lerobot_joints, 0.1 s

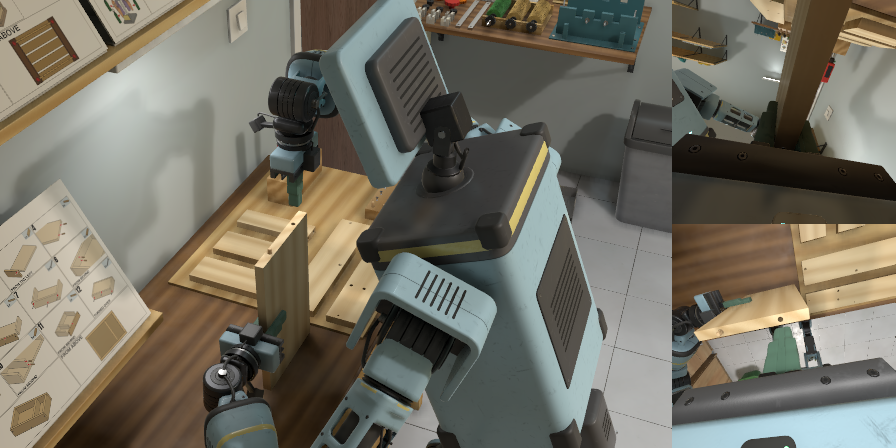R joints 139 18 -83 103 -63 98 -92, 383 -28 366, 1 0 -100, 0 -100 0, 0. L joints 42 47 -41 114 -45 46 95, 387 72 154, -1 -100 1, 100 -1 0, 18. Torso joints 437. Base. Camera -205 1207 1281, 31 -75 -58, -92 -38 0
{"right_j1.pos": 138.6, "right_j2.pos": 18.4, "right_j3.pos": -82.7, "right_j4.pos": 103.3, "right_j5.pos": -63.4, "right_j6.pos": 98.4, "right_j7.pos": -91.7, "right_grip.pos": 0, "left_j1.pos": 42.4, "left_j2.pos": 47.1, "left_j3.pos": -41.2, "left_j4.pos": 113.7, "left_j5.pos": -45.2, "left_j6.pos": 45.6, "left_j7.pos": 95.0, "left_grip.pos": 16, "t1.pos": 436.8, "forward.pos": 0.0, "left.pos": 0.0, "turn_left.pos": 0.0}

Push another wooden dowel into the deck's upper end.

{"right_j1.pos": 139.3, "right_j2.pos": 27.6, "right_j3.pos": -82.9, "right_j4.pos": 109.2, "right_j5.pos": -61.8, "right_j6.pos": 99.9, "right_j7.pos": -94.8, "right_grip.pos": 0, "left_j1.pos": 42.2, "left_j2.pos": 47.0, "left_j3.pos": -41.2, "left_j4.pos": 113.5, "left_j5.pos": -45.3, "left_j6.pos": 45.6, "left_j7.pos": 94.7, "left_grip.pos": 0, "t1.pos": 437.2, "forward.pos": 0.0, "left.pos": 0.0, "turn_left.pos": 0.0}
